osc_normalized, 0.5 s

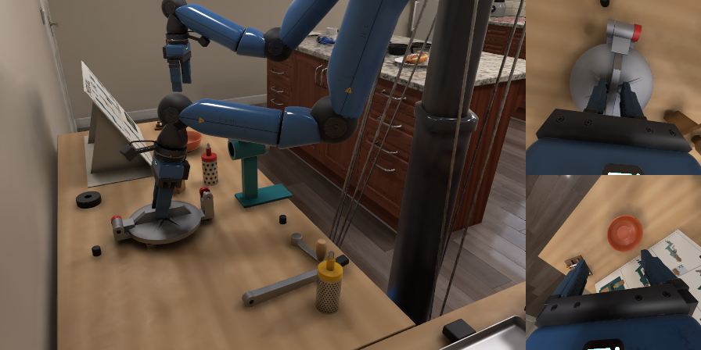R 611 -244 212, 0 0 -100, 0 100 0, 94. L 531 251 57, 23 13 -97, 48 -88 0, 28. Base. Camera 212 1005 532, 10 -89 -45, -99 -11 -1

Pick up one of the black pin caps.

[0.000, 0.000, 0.000, 0.000, 0.000, 0.000, -1.00, -0.004, 0.000, 0.052, 0.000, 0.000, 0.000, 0.28, 0.000, 0.000, 0.000]
